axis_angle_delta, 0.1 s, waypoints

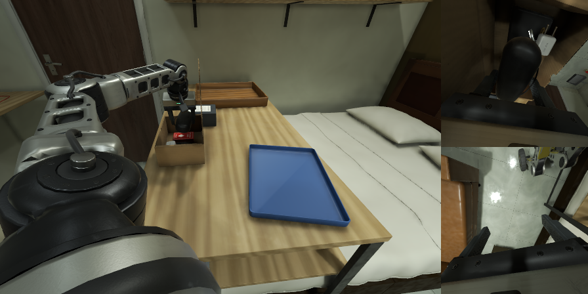R 275 -345 1063, 0 0 -100, 0 100 0, 110. L 339 720 965, 15 29 -95, -89 46 0, 69. Base. Head 57 34. Camera 89 74 1293, 46 69 -56, 83 -55 0

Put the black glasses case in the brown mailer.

right position: 0.1 0.0 0.0
left position: 1.1 1.7 -6.0; rotation: 0.96 -0.22 0.20 0.8; gripper: 3.9
base: 0.0 0.0 0.0
head: -0.5 0.1
